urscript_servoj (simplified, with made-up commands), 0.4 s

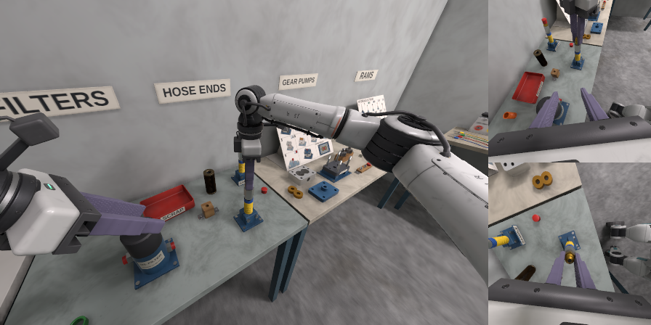R joints 97 24 -87 72 -85 98 150, 552 -142 985, 0 0 -100, -98 21 0, 23. L joints 73 53 -45 134 -95 87 29, 408 111 1064, 41 -45 -79, -74 -67 0, 56. Torso joints 338. Base. Camera 156 -22 1328, 82 -21 -54, -25 -97 0
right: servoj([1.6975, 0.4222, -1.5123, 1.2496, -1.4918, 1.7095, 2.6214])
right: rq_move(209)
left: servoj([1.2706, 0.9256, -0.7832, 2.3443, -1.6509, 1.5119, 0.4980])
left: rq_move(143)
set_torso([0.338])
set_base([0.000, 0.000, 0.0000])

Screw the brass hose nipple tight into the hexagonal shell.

right: servoj([1.6975, 0.4229, -1.5121, 1.2471, -1.4926, 1.7101, 2.6174])
right: rq_move(179)
set_base([0.000, 0.000, -0.0002])
